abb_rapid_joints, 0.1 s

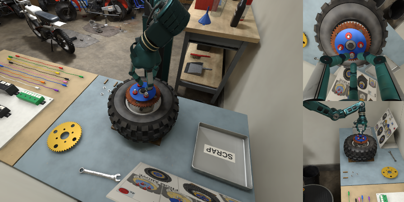R joints -16 46 58 -41 -111 -87, 591 75 255, 0 0 -100, 1 100 0, 23, tips 0 -20 152, 17 10 152, -17 10 152. Torso joints 835. Base. Camera 964 174 615, -63 -13 -77, -22 98 1
MoveAbsJ [-15.9,46.0,57.9,-41.3,-111.2,-86.7], vmax, fine, tool0;
g_MoveTo 23.2;
Set_thumb [0.0,-19.7,151.9];
Set_index [17.3,10.0,152.0];
Set_middle [-17.4,10.1,152.0];
Set_torso [834.9];
Set_base [0.0,0.0,0.0];

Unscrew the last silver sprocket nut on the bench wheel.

MoveAbsJ [-16.0,46.4,57.1,-41.1,-111.0,-86.3], vmax, fine, tool0;
g_MoveTo 23.4;
Set_thumb [0.0,-19.0,151.9];
Set_index [17.2,9.5,152.0];
Set_middle [-17.1,9.9,152.0];
Set_base [0.1,0.0,0.0];
